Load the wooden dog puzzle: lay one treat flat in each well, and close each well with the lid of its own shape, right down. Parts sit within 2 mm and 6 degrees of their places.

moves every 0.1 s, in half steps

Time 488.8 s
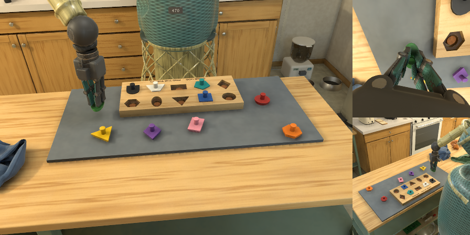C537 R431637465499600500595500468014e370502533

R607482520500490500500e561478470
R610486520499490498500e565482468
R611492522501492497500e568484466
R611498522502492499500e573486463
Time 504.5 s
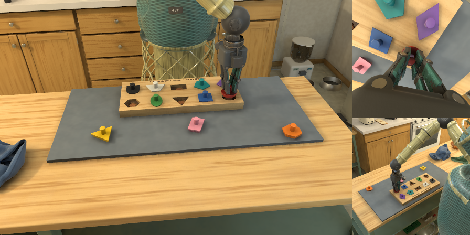C537 R541639478500600500597500523014e451505503

hold
R501502497
R501504495
R502506496
R502508499
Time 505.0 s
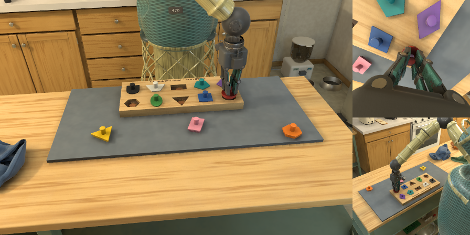C537 R541640477500600500597500523014e452506502

R500510500
R500510500
R500510500
R500512500
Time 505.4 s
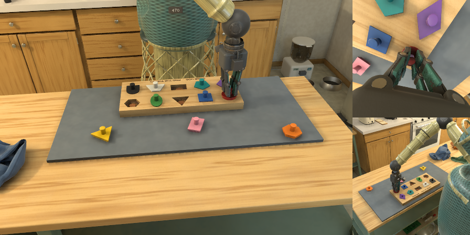C537 R541641478500600500597500523014e453506502

R499514498
R502494499
hold
hold
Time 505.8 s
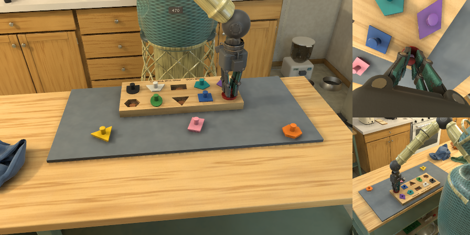C537 R542641477500600500597500523014e453506502

hold
hold
hold
R500502500
